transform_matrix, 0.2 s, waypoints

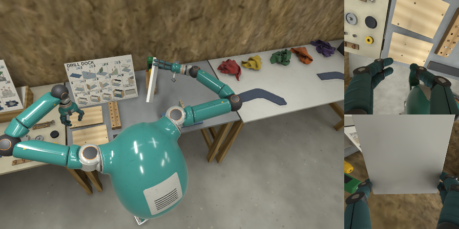R 449 -315 325, 67 74 -1, -45 43 78, 126, tips 0 -70 147, 12 81 141, -12 81 142. L 377 236 205, 0 1 -100, -2 -100 -1, 35, tips 0 27 145, 12 -26 146, -12 -26 146. Base. Camera -441 186 1235, 47 -35 -81, -52 -85 7
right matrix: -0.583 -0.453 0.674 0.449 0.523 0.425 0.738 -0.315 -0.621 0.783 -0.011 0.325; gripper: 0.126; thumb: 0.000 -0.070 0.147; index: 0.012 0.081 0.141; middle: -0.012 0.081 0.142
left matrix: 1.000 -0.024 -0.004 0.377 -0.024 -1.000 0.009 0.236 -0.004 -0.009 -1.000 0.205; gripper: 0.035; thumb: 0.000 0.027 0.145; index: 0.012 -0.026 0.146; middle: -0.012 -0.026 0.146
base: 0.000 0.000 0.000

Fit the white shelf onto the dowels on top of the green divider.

right matrix: -0.668 -0.369 0.647 0.460 0.558 0.327 0.763 -0.269 -0.493 0.870 -0.012 0.307; gripper: 0.119; thumb: 0.000 -0.019 0.149; index: 0.012 0.047 0.150; middle: -0.012 0.038 0.151
left matrix: 0.992 -0.128 -0.003 0.384 -0.128 -0.992 0.010 0.195 -0.004 -0.009 -1.000 0.229; gripper: 0.036
